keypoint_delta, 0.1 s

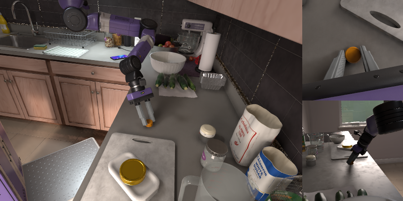R 24 487 603, 37 82 -44, -76 -1 -65, 36. Camera 509, 4 53 85, 100 -7 0

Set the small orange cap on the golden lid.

R500484498493500494507500506
